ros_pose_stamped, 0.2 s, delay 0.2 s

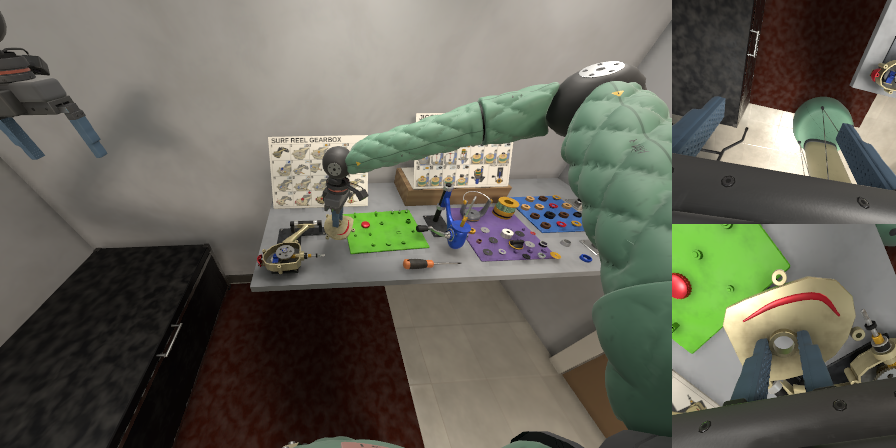R 717 -51 925, -1 0 -100, -91 41 1, 27. L 603 499 1233, 0 0 -100, 0 -100 0, 110. Base. Head -4 41. Camera 129 -3 1426, 75 -5 -66, -7 -100 0
right_pose: {position: {x: 0.7167, y: -0.0508, z: 0.9249}, orientation: {x: 0.542, y: -0.840, z: -0.002, w: 0.003}}
right_gripper: {position: 0.0269}
left_pose: {position: {x: 0.6030, y: 0.4989, z: 1.2328}, orientation: {x: 1.000, y: 0.000, z: 0.000, w: 0.000}}
left_gripper: {position: 0.1100}
base: {forward: 0.0000, left: 0.0000, turn_left: 0.000}
head: {pan: -0.070, tilt: 0.724}

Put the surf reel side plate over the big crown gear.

right_pose: {position: {x: 0.6770, y: 0.0441, z: 0.9286}, orientation: {x: 0.282, y: -0.959, z: 0.000, w: 0.002}}
right_gripper: {position: 0.0005}
left_pose: {position: {x: 0.6030, y: 0.4987, z: 1.2328}, orientation: {x: 1.000, y: 0.000, z: 0.000, w: 0.000}}
